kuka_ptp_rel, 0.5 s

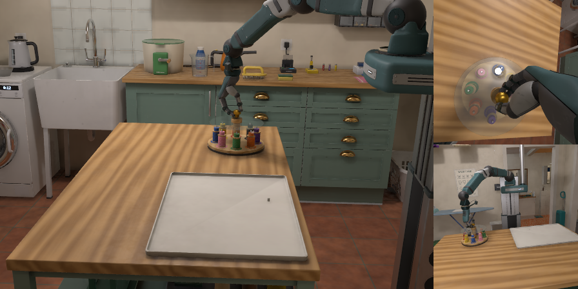R joints 36 77 51 52 -10, 557 -347 1008, -54 27 -80, 72 -35 -60, 20, tips 15 30 124, 24 65 125, 6 66 125. Torso joints 911. Base. Camera 399 1516 1469, 12 -94 -31, -99 -13 2

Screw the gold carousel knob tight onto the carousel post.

PTP_REL {A1 2.35, A2 -4.53, A3 9.92, A4 -4.84, A5 54.60}
GRIP(5.5)
SET_thumb({thumb_x -0.5, thumb_y -6.3, thumb_z 3.1})
SET_index({index_x 0.2, index_y 2.2, index_z 1.1})
SET_middle({middle_x 0.6, middle_y 3.0, middle_z 2.0})
